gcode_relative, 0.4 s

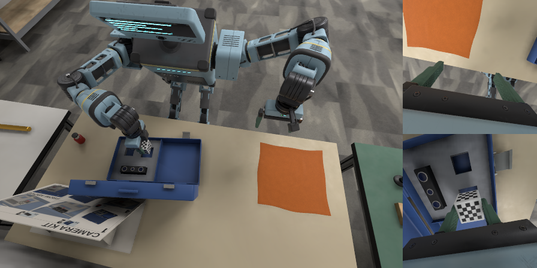R 535 -57 87, 1 0 -100, -99 -15 0, 48. L 420 457 207, 0 0 -100, 0 -100 0, 110. Base. Camera 838 285 823, -48 -12 -87, -19 98 -3

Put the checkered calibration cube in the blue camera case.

T1 G91 G1 X0.1 Y0.7 Z-15.4 A0.0 B0.0 C0.0 S37.5
